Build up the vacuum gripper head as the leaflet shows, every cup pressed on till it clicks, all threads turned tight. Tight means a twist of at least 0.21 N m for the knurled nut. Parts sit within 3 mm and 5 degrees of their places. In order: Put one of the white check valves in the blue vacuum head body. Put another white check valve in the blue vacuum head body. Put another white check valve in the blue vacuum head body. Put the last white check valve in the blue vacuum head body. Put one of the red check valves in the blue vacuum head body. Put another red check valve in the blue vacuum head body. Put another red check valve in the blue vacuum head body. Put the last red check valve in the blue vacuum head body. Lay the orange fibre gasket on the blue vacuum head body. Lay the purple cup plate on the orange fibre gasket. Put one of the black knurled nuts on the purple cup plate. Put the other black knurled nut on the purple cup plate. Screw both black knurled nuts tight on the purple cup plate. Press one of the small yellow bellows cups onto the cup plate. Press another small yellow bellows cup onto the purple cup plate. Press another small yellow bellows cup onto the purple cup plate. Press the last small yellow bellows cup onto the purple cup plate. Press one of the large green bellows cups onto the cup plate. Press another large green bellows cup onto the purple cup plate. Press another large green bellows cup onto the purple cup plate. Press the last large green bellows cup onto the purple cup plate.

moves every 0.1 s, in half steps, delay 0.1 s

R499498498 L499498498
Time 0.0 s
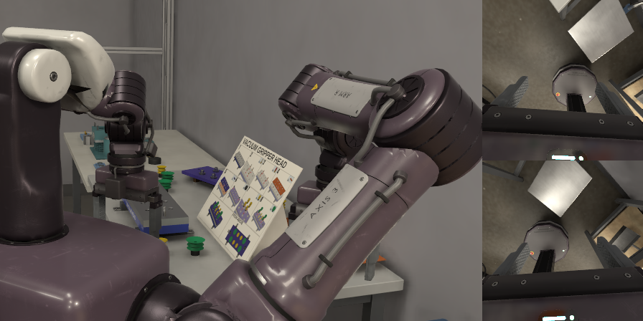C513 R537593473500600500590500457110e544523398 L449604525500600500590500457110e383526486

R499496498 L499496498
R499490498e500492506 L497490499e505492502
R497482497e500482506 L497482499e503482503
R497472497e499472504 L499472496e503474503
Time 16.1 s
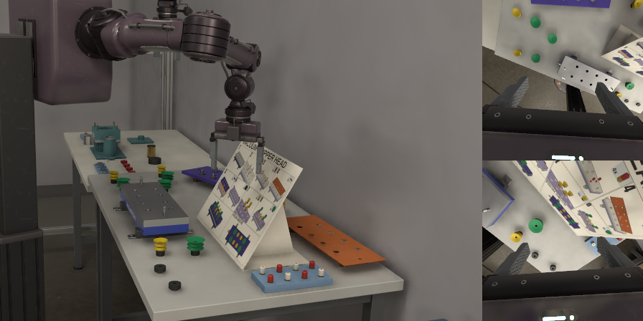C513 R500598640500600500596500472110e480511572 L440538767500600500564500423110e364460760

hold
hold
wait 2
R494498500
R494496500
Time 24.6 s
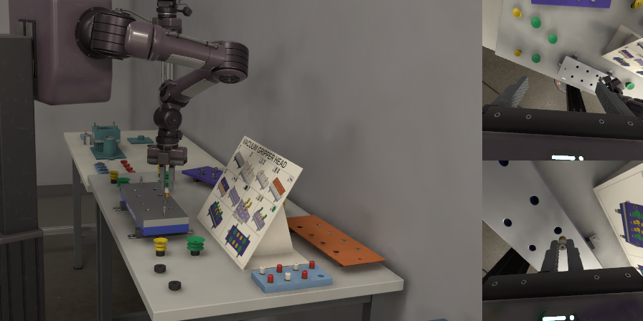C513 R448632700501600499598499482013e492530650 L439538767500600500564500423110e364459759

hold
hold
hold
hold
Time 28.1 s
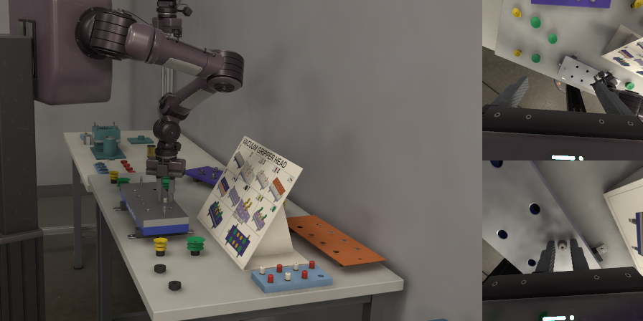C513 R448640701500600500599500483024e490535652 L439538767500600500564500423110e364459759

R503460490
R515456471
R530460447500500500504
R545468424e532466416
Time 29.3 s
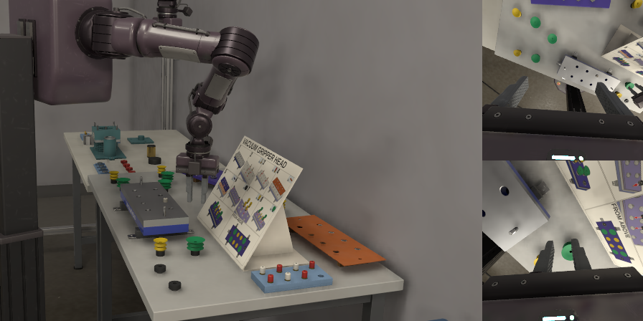C513 R475627657500600500599501483028e495519599 L440538767500600500564500423110e364459760

R556502408
R559502409
R561502408
R561502410
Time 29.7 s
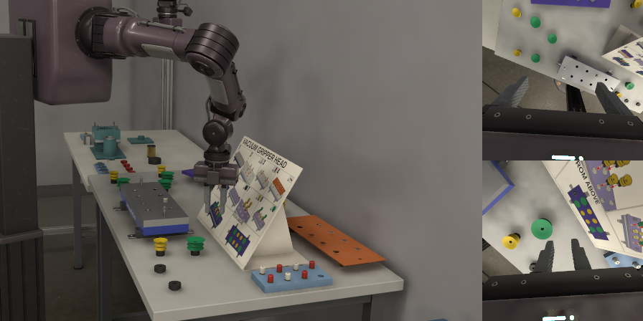C513 R489627636499600501599501483028e483517576 L440538767500600500564500423110e364459760

R562504412
R565508415
R569514420
R570522424
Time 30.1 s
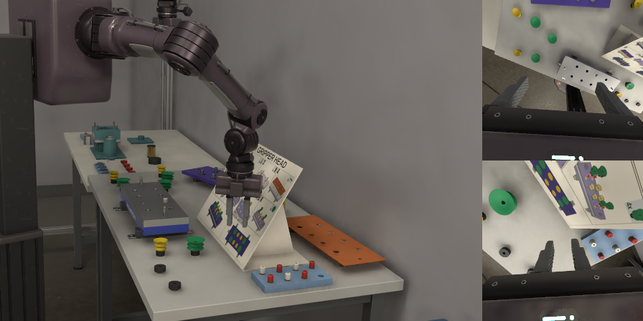C513 R504629617499600501599501483028e473516565 L440538767500600500564500423110e364459760

R566530434
R553540451
R534538471
R512520485
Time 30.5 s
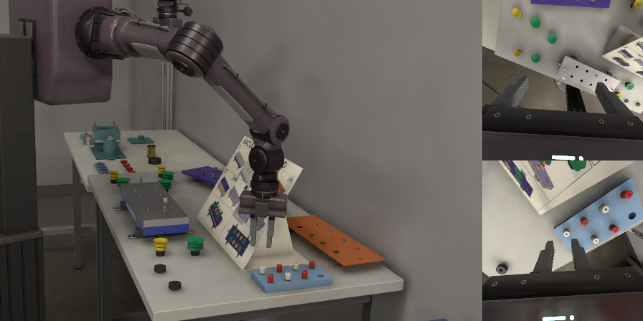C513 R518637604499600500599501483028e475517567 L440538767500600500564500423110e364459760

hold
hold
hold
hold
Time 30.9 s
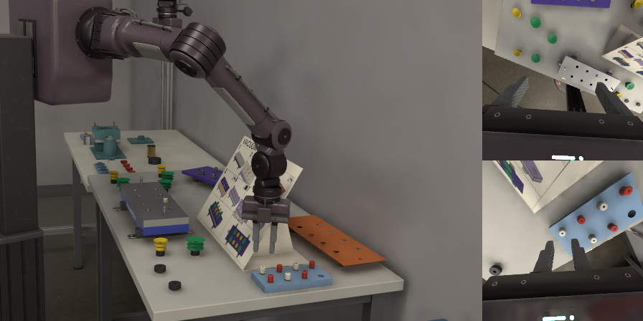C513 R518639603500600500599500483028e476517568 L439538767500600500564500423110e364459760

hold
R499500504
hold
hold
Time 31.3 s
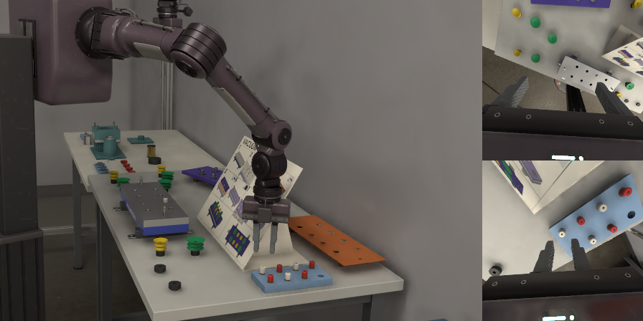C513 R519639603500600500599500483028e477517569 L440538767500600500564500423110e364459760

hold
R494526500
R494554500
R496556499
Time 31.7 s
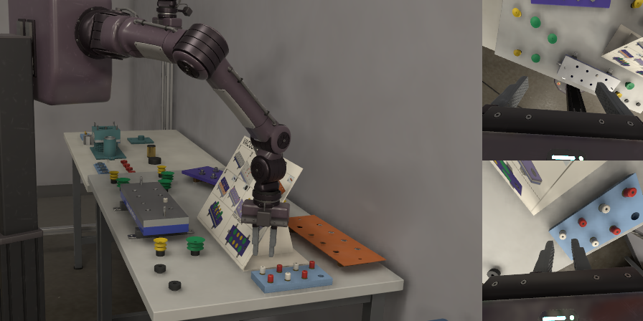C513 R518643603500600500599500483028e478518570 L439538767500600500564500423110e364459760

R496542501
R496522501
hold
hold
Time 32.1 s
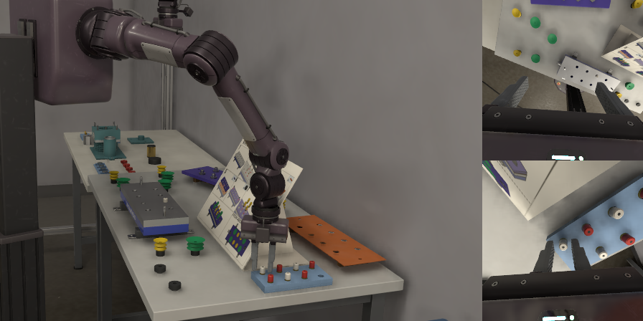C513 R518651604499600500599501483028e482521575 L440538767500600500564500423110e364459760

R497496499499500498480
hold
R498498501
hold
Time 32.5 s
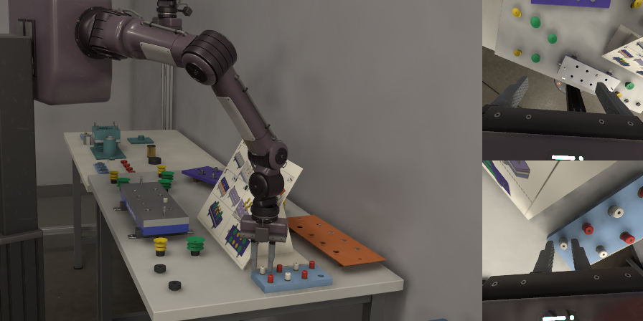C513 R518651604500600500599500483028e482521575 L440538767500600500564500423110e364459760

hold
hold
hold
hold
hold
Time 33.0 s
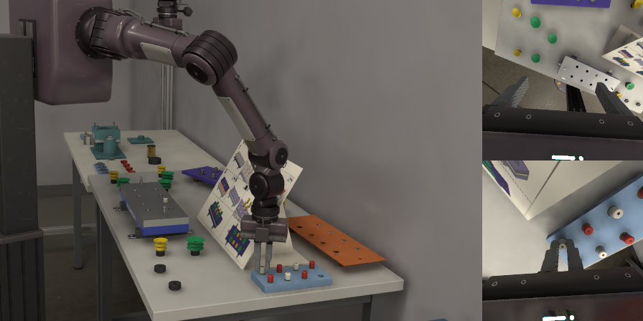C513 R518651604500600500599500483013e482521575 L440538767500600500564500423110e364459760

hold
hold
hold
R495496498
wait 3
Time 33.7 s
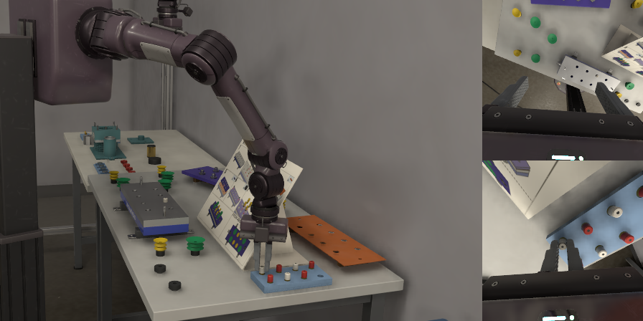C513 R518651603500600500599500483013e482521575 L440538767500600500564500423110e364459760

R496484501
R496470501
R498458501
R496450501
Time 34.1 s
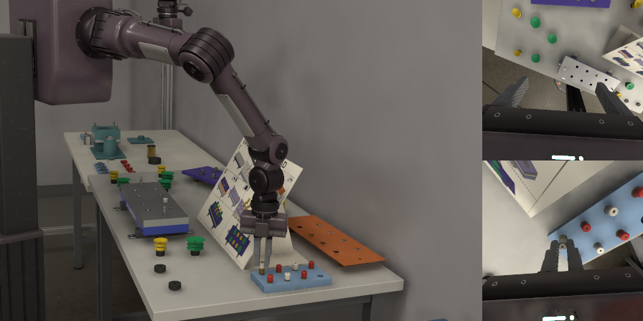C513 R518647603500600500599500483013e480520573 L440538767500600500564500423110e364459760

R485434512500498500500
R471424527
R453430547500496500500
R438444565500494500500
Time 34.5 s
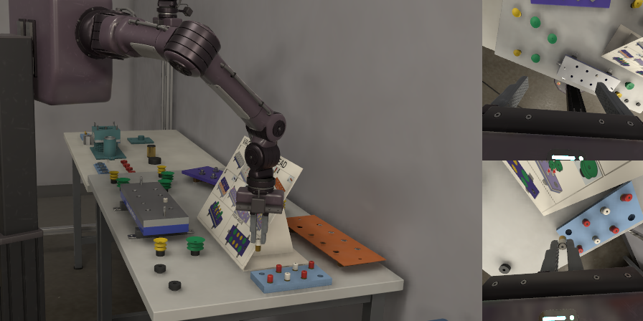C513 R514632607501600500599499484013e474516566 L440538767500600500564500423110e364459760

R431460574500494500500
R428472577499494503500
R426480578499494503500
R426484578500494500500
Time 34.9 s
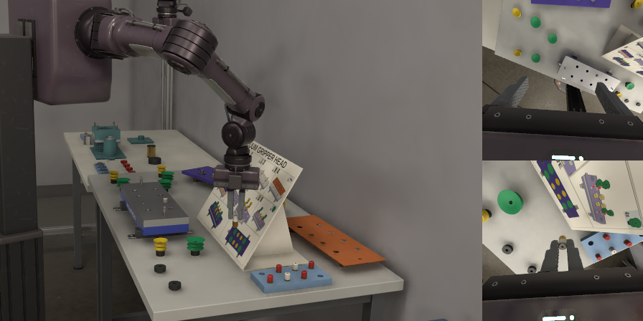C513 R499624624500600500599500489013e473516565 L440538767500600500564500423110e364459760

R423488576500494500500
R423490576500494500500
R424494578502494499500e556508567
R425496580501492502500
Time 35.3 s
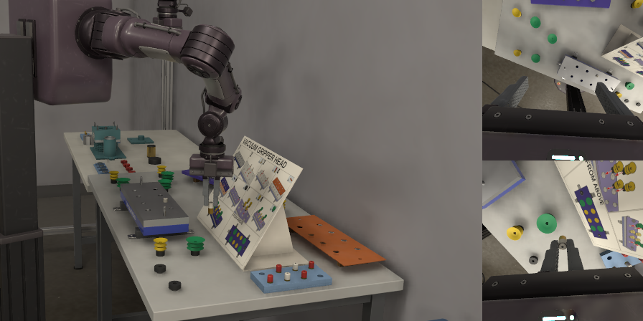C513 R482622641501600500600499494013e481518573 L440538767500600500564500423110e364459760

R426496579501492502500
R422500579500494500500
R422500579500494500500
R421502577500494500500e536522630
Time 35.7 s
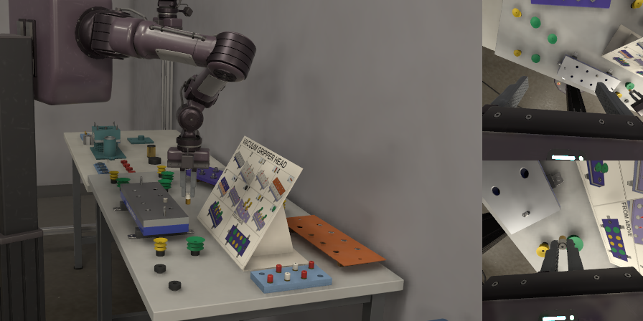C513 R466622659500600500600500499013e493522594 L440538767500600500564500423110e364459760

R424504578500494500500
R426506578500494500500
R424508578501494502500e491526629
R426512578502494499500e480508635
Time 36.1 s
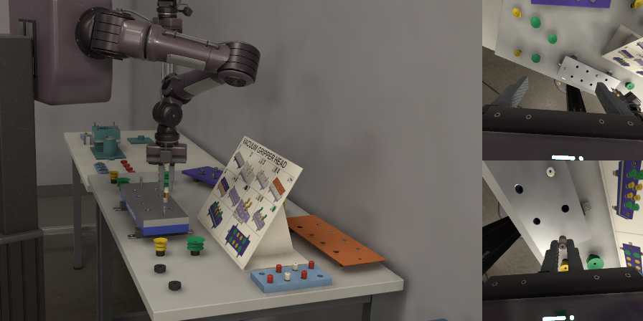C513 R449623676500600500600500504013e498528624 L440538767500600500564500423110e364459759

R427518575502494499500e466510629
R429526570500494500500e459524606
R447536553501494502500e462530571
R467540533e472528540
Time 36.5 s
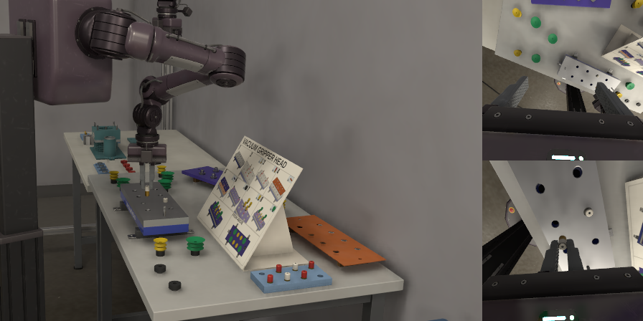C513 R433629693500600500600500508013e491532652 L439538767500600500564500423110e364459759

R485524512e486516515
R496506499e496506501
hold
hold
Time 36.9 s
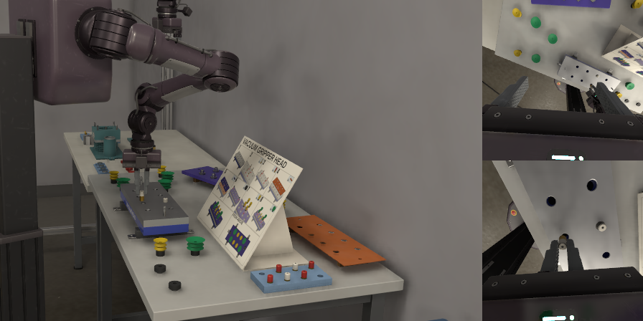C513 R431633696500600500600500509013e487536657 L439538767500600500564500423110e364459759

hold
hold
R501500497
hold
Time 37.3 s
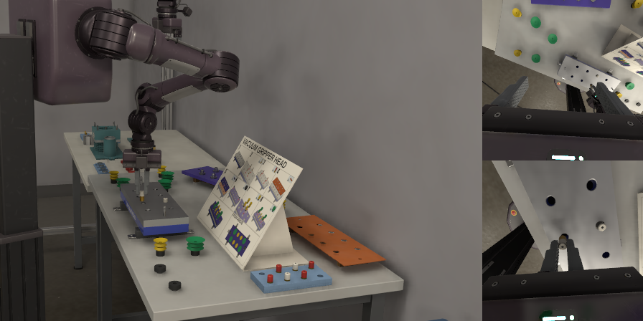C513 R431633696500600500600500509013e487536657 L439538767500600500564500423110e364459759

R501500496
hold
hold
hold
R499500498499500498500
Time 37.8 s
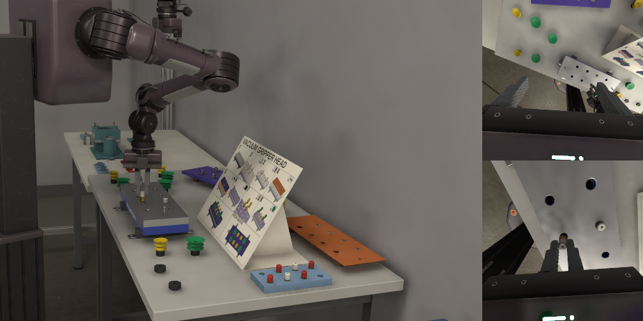C513 R431633695500600500600500509013e487536657 L439538767500600500564500423110e364459759

R502500499
R502504499
R501506497
R501510497
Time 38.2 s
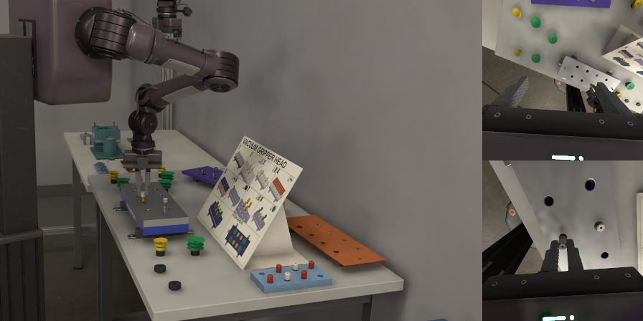C513 R431634696500600500600500509013e487536657 L439538767500600500564500423110e364459759

R499510498
R499510498
R499510498
R499508498
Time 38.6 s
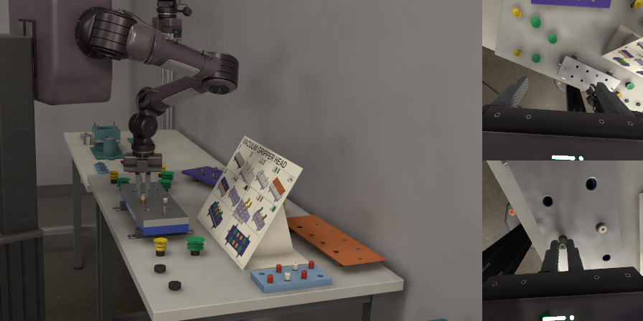C513 R431636695500600500600500509013e486537657 L439538767500600500564500423110e364459759

R499508498
R499510498
R499510496
R499510496
